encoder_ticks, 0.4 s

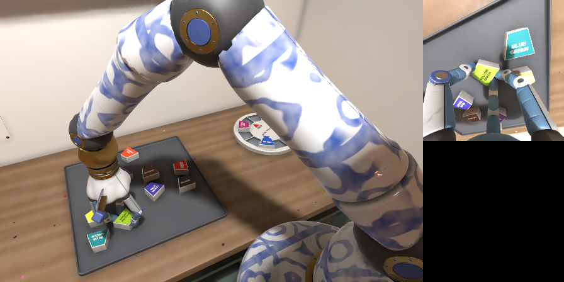R joints -40 44 -1 95 0 41 0, 447 313 828, 0 -1 -100, 78 63 0, 28, tips 0 -44 148, 10 6 149, -10 5 149. Torso joints 525. Base. Camera -7 309 1385, 69 -36 -63, -45 -89 3
1596,2548,2040,3134,2046,2512,2052,28,0,-44,148,10,6,149,-10,5,149,525,0,0,2048

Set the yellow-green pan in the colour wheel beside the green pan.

1596,2519,2041,3135,2046,2541,2052,13,0,-33,146,5,-3,145,-6,-3,146,525,0,0,2048
